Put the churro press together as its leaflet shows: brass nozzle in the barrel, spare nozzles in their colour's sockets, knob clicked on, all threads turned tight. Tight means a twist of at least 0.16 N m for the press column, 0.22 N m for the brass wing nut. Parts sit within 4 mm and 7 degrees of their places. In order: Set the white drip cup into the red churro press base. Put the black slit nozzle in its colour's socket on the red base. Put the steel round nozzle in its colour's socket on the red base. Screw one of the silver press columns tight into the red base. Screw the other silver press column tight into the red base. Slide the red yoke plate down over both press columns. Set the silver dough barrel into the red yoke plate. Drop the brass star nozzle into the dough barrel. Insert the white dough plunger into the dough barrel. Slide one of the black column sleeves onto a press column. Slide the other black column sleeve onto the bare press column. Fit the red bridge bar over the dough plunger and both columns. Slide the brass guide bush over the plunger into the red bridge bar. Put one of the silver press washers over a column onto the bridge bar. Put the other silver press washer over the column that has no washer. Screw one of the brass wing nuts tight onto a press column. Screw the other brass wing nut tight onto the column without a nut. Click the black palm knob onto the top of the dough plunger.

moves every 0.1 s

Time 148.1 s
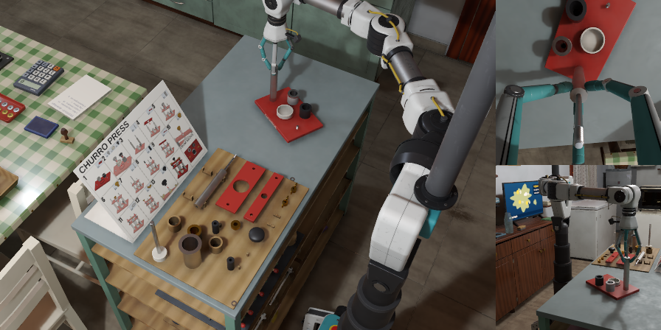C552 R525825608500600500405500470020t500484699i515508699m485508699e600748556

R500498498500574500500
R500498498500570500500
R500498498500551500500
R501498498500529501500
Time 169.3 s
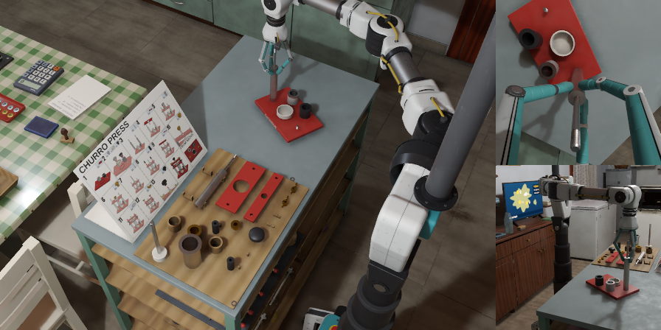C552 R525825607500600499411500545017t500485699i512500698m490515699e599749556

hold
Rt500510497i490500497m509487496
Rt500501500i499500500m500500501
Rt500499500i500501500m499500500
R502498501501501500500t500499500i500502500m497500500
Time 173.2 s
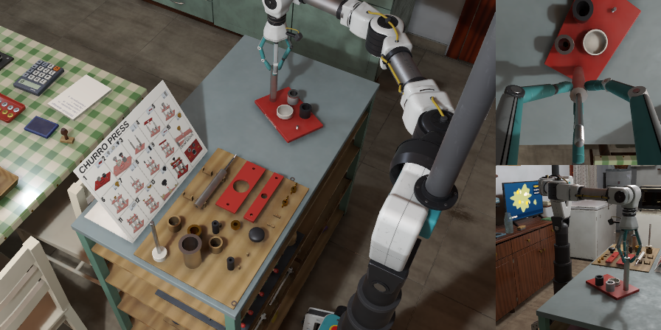C552 R525825608500600500411500453020t500484699i515508700m486509699e599749556

R500498498500535500500i481490493
R501498498500522500500t500514495i478492492m516488493
Rt500516494i473493490m515484492
Rt500518494i470493489m516481491
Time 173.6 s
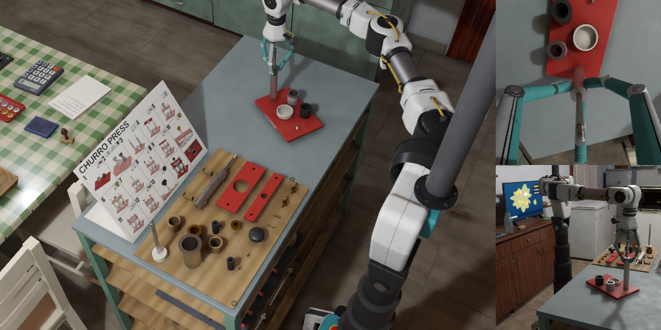C552 R525825609500600500402500482020t500484699i517504700m489511699e599749556

Rt500519493i469493488m518480490
Rm518479490
R500498498500510500500t500521492i465492486m521476488
R500498498500527500500t500522492i464491485m522475487
R500498498500533500500
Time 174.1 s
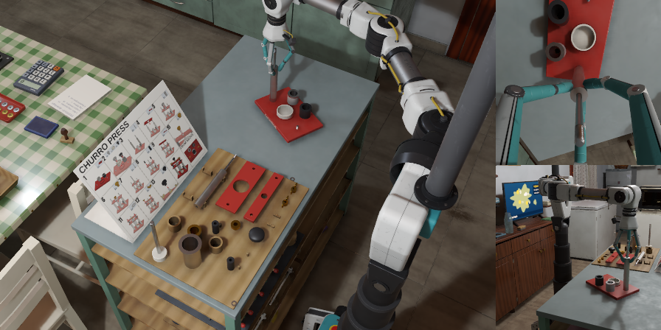C552 R525825608500600500400500492019t500484699i517504699m489512699e599749556

R500498497500526500500i463493485m521473487
R500497497t501522492i462496486m518471488
Rt501522492i461499486m516469488
Ri461500485m515467487
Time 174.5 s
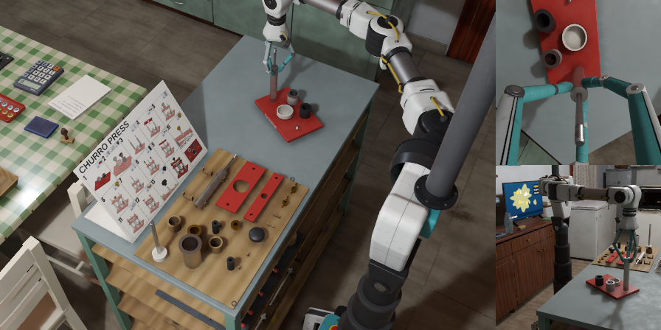C552 R525825608500600500401500513019t500484699i517502699m491513699e599749556

Rt501522492i460501485m515466487
R500498499501503501500t501523492i462502486m516465486
R500498499501512501500
R501497500501522500500t501522491i463504486m517464485
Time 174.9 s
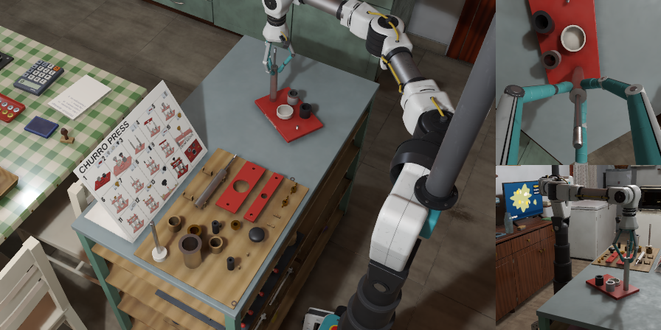C552 R525825608500600500401500517019t500484699i515502699m489513699e599749556

R500497500500521500500t501522492
Rt501522492
Rt501522492i464506487
Rt501522492m516463486
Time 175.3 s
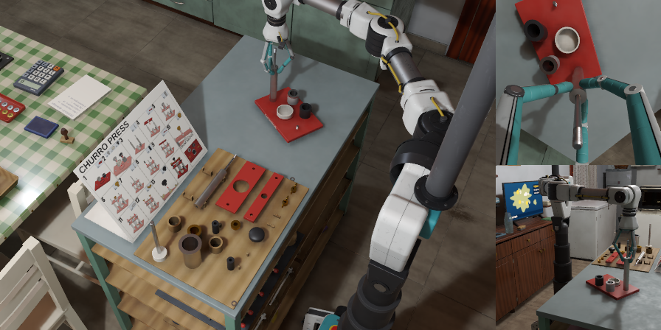C552 R525825608500600500406500533018t500484698i514500698m491515699e599749556

Rt501522492
Rt501522492
Rt501511496i482500494m511483494
Rt500501500i501500500m501500500
Rt500499500i501501500m499500500
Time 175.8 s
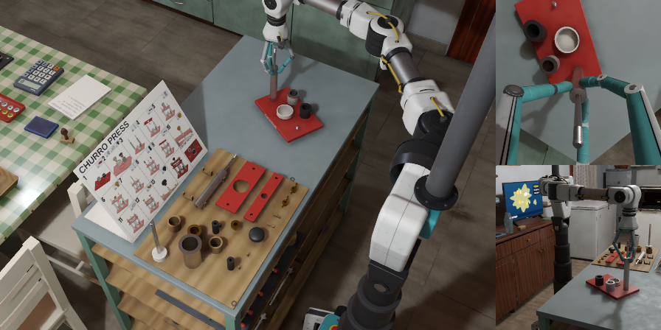C552 R525825608500600500406500534022t500483699i517499699m492516699e599749556

Rt500499500i500502500m497500500
R501498499t500499500i500503500m497500500
Rt500498500i500503500m497501500
Rt500496500i503508500m494500500
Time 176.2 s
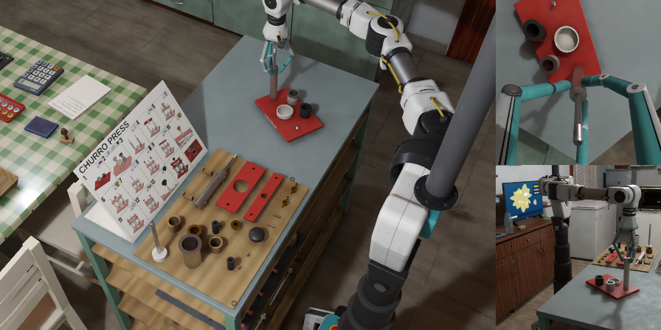C552 R525825608500600500406500534027t500480699i519502699m488516699e599749556

Rt500495500i503510500m494497500
Rt500498500i502509500m495496500
Ri500504500m497497500
R501494497
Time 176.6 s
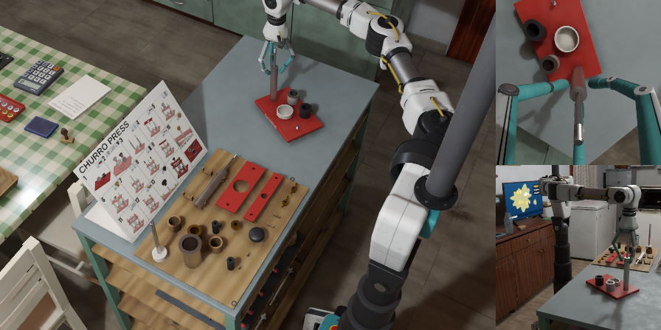C552 R525825608500600500406500534033t500477699i521512699m481512699e599749556

R501485497
R500475498
R500468498
R500464498m499500501
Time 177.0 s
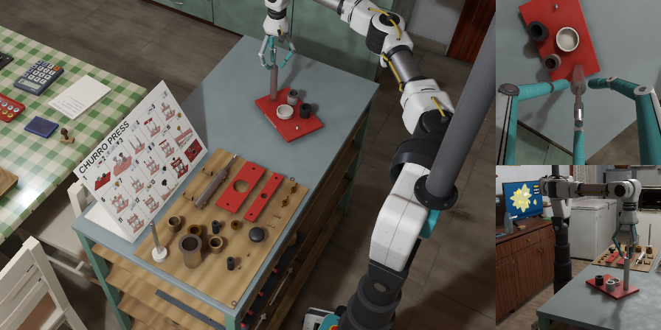C552 R525817608500600500406500534033t500477699i521512699m481512699e599747556

R501462497
R501461497
R501462498m500499500
R500463498500498500500t500493501i505503501m494503500
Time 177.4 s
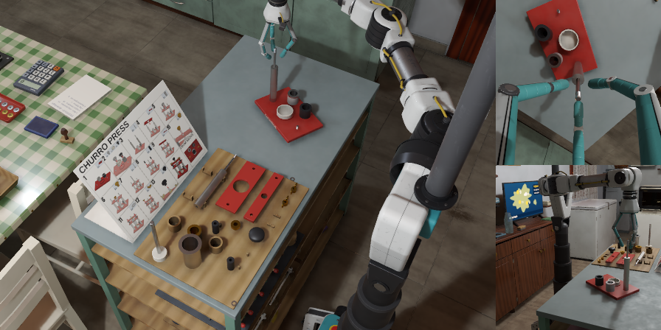C552 R525806608500600500406500534034t500477699i521512699m480512700e598742556

R500465497500494500500
R497471489499485501500t500495500i505503500e495486498
R490482476498473502500
R483497461497464502500
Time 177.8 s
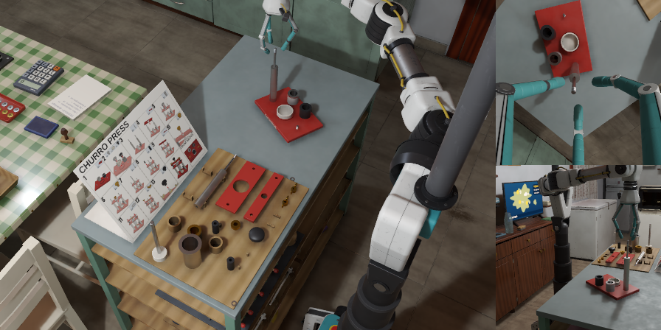C552 R523797605499600498401499516047t500470699i527515699m474515700e598737555

R477511449497458503500
R474520443497455504500
R473524440497454505500
R473525439497453506500
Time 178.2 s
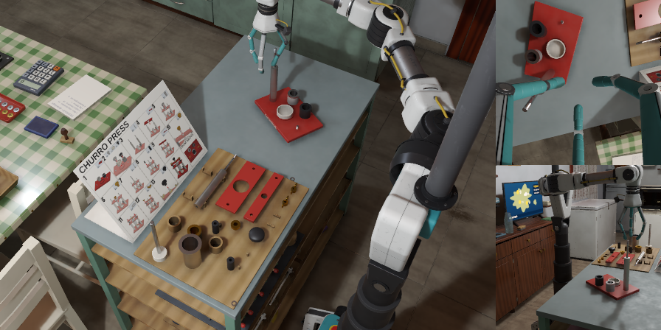C552 R515804587497600494406495466048t500470699i527515699m474515700e599741556

R472526439497453506500
R472526439498453507500
R472526439498453507500
R472526439498454508500
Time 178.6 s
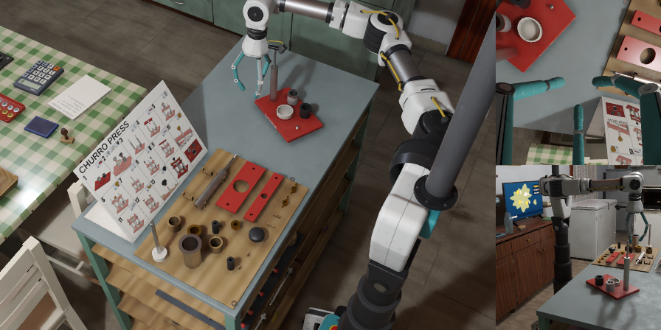C552 R505813567494599489437488424048t500470699i527515699m474515700e597746556

R472526439498454509500
R471526439499454509500
R472525439500453510500
R472525439500453510500
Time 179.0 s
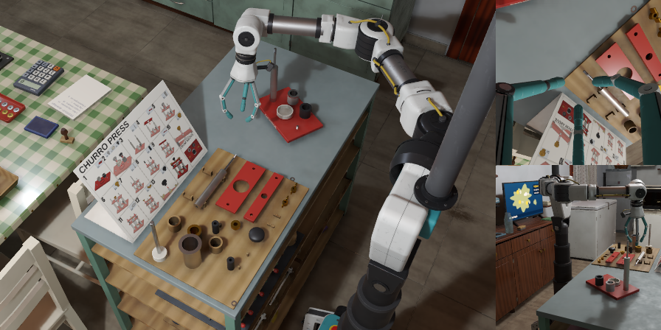C552 R495821548491598484485483403048t500470699i527515699m474515700e592751555

R472526439500454511500e478516493
R472526439500454512500
R472526439501454512500
R473526439501454513500
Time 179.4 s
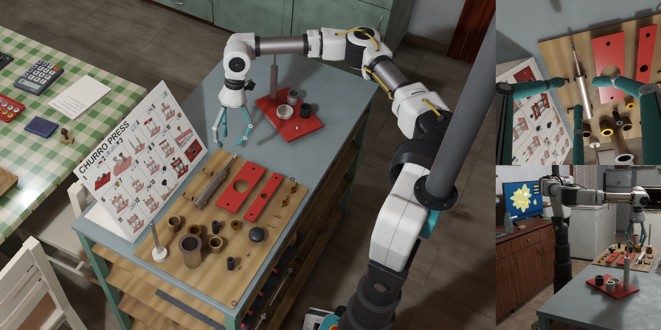C552 R485830528488597479537485408048t500470699i527515699m474515700e584756552

R472526439502455513500
R473527441502455514500
R474528445502456514500
R480530455502464512500
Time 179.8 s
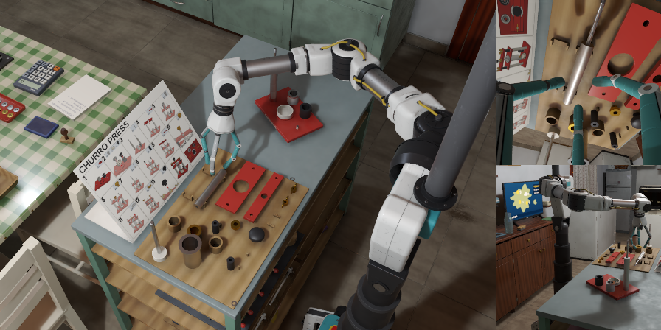C552 R476839510485596475579496438048t500470699i527515699m474515700e574763548

R487530469501477508500
R493525483
R498516492
hold
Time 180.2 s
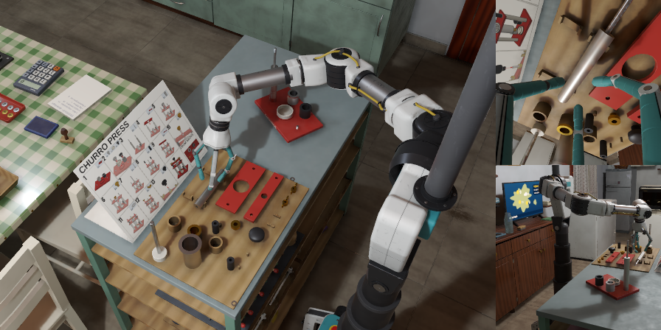C552 R473847504484595473587500450048t500470699i527515699m474515700e571768545

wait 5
R500499499
hold
hold
hold
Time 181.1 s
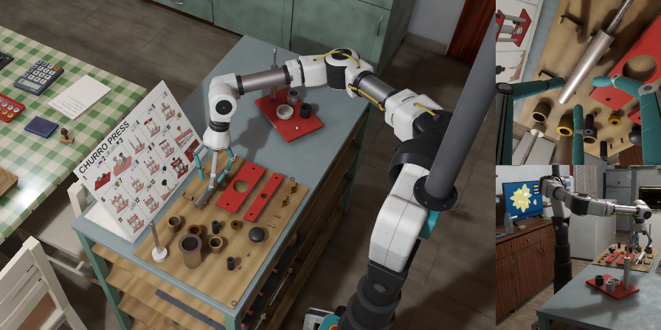C552 R473848504484595473587500450048t500470699i527515699m474515700e571769545

R500506499
R500514499
R501521499
R501524499
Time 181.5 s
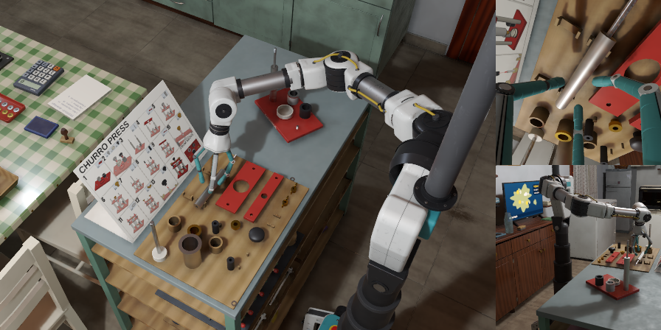C552 R473852504484595473587500450048t500470699i527515699m474515700e570770544

R501522498
R501519498
hold
R500505499
